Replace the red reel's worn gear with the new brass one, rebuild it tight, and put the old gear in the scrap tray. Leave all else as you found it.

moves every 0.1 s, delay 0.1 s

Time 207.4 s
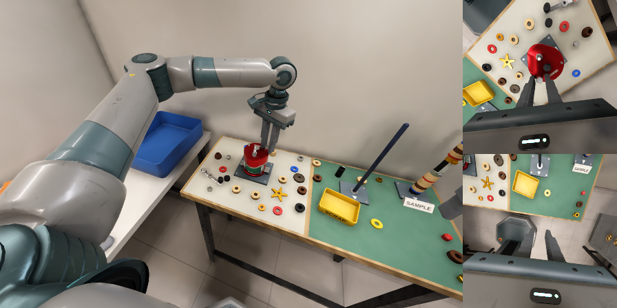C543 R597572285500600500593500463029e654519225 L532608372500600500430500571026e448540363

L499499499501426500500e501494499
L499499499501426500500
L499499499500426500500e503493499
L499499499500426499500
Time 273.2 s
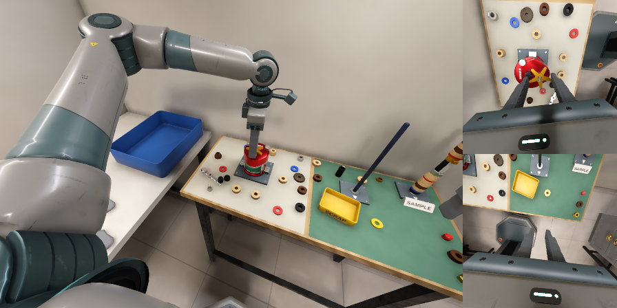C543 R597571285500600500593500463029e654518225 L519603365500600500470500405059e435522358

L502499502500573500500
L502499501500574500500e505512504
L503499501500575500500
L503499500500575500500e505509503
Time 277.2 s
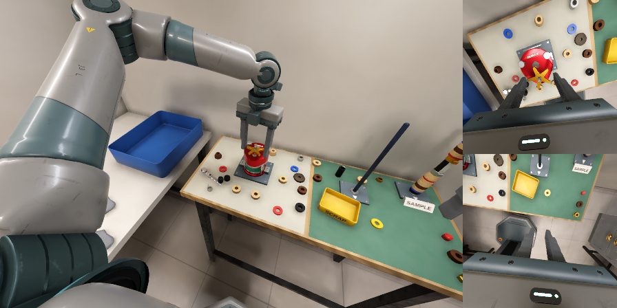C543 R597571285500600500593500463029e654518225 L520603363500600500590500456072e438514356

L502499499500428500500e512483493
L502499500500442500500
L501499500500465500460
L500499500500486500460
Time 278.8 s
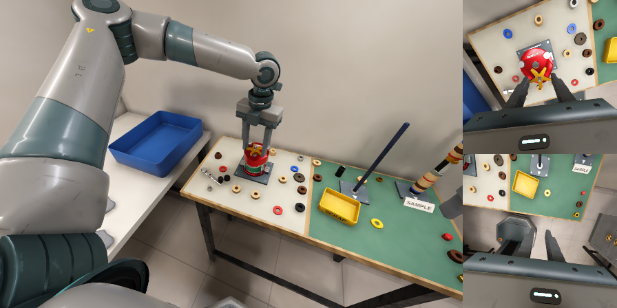C543 R597571286500600500593500463029e654518225 L519603363500600500578500438059e437515356

L498499503500572500500
L499499503500572500500e498515505
L499499503500572500500
L500499503500573500500
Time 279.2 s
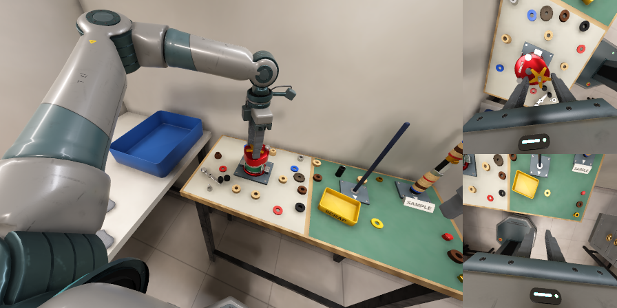C543 R597571285500600500593500463029e654518225 L519603364500600500506500400059e435521358

L501499503500573500500e502513504
L501499502500573500500
L502499502500572500500
L502499501500572500500e505512504
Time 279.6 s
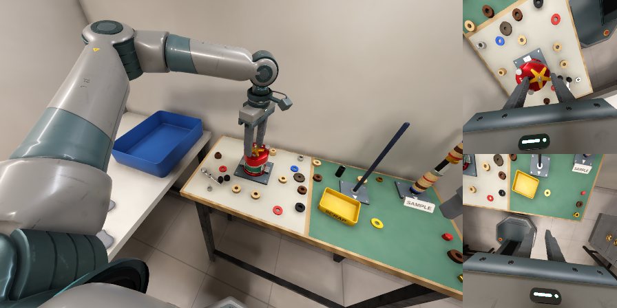C543 R597571285500600500593500463029e654518225 L519603365500600500429500429059e435525359

L503499501500573500500
L503499500500573500500e506508503
L503499499501573500500
L503499499501572500500
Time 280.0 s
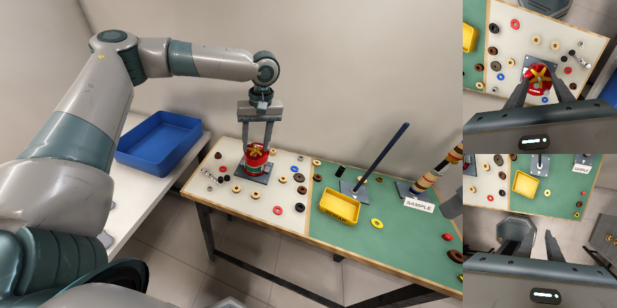C543 R597571286500600500593500463029e654518225 L520603366500600500400500506059e435529360

L502499498501573500500e506511503
L502499497501573500500
L501499497501573500500e505508502
L501499497501558500500
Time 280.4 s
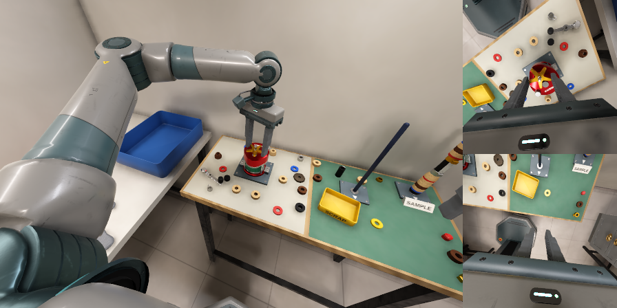C543 R597571285500600500593500463029e654518225 L521603365500600500438500578059e436532361

L500499498501535500513
hold
hold
L499499499500501500500
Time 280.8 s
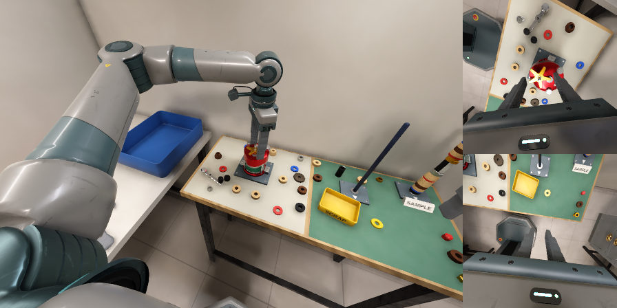C543 R597571285500600500593500463029e654518225 L522603365500600500484500599072e436534361

L499499499500500500500
L499499500500485500500
L499499501500462500500e501495499
L498499502500442500500
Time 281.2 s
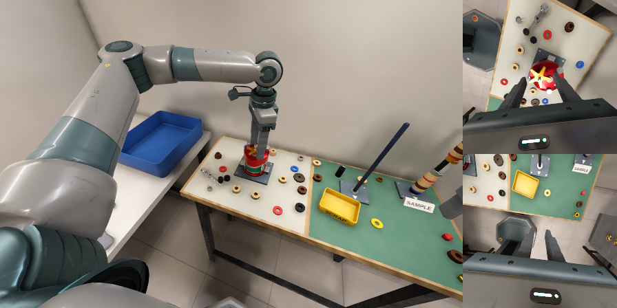C543 R597571285500600500593500463029e654518225 L521603365500600500482500598072e436534361

L497499502500432500500e500490498
L496499502500428500500
L496499502500427500500
L496499501500427500500e499492498
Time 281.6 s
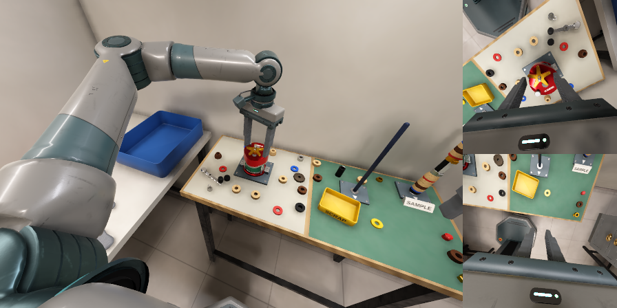C543 R597571285500600500593500463029e654518225 L521603366500600500422500563072e436531361

L496499500500428500500e498489497
L496499499500428500500e499488497
L496499498501427500500e499490497
L496499497501427500500e500490497
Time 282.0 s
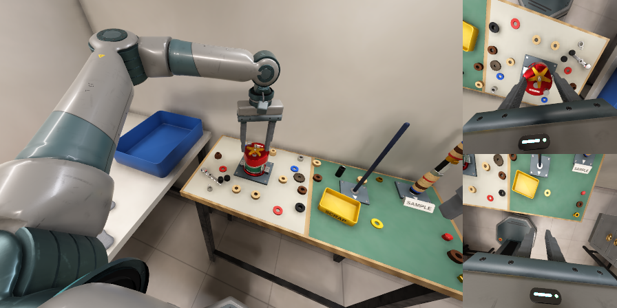C543 R597571285500600500593500463029e654518225 L520603366500600500401500484072e435528360

L496500497500427500500e500490497
L497498496500428500500e501489497
L498499496500428500500e502489497
L499499496500428500500e503488497
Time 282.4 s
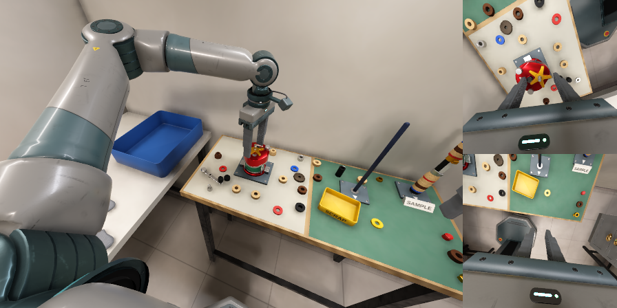C543 R597571286500600500593500463029e654518225 L519603365500600500447500415072e435524359

L499499496500427500500e504488497
L500499496500427500500e504486496
L500499495500427500500e505487496
L500499496500442500500e505490497
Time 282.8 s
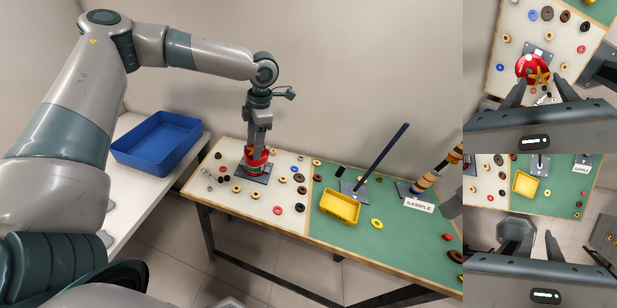C543 R597571286500600500593500463029e654518225 L519603364500600500528500404072e435519357

L500499498500465500500e503494498
hold
hold
hold
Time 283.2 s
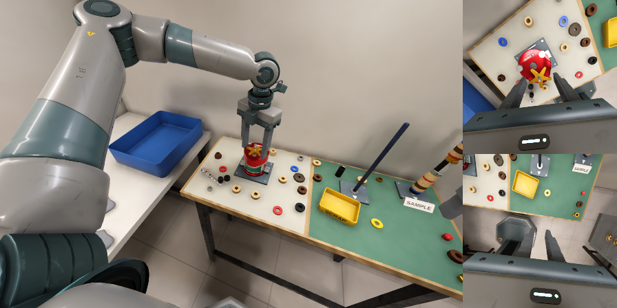C543 R597571286500600500593500463029e654518225 L519603364500600500572500430072e436516356

L499499499500500500460
L499499499500500500460
L499499499500500500460
L499499499500500500490
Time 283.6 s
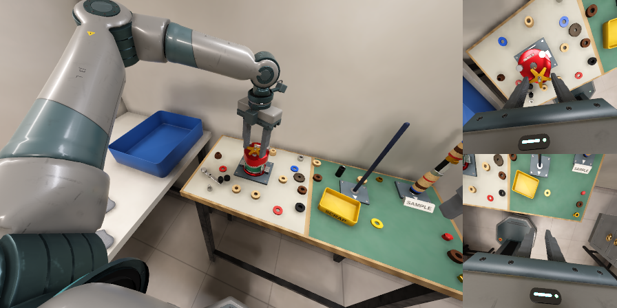C543 R597571286500600500593500463029e654518225 L519603363500600500572500430059e436516356

L499499499500500500490
L499499500500514500490
L498499501500537500500
L498499502500557500500e497514505
L498499503500568500500
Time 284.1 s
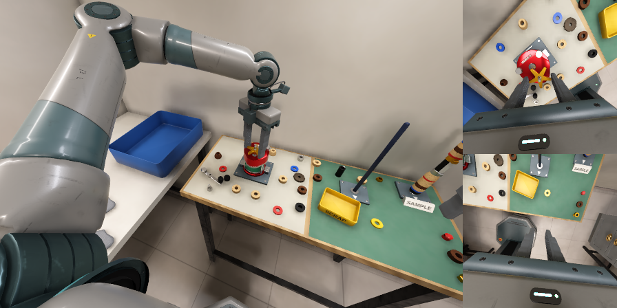C543 R597571285500600500593500463029e654518225 L519603364500600500554500416059e436517357

L499499503500571500500e498512504
L499499503500572500500
L500499503500572500500
L501499503500572500500e501513504
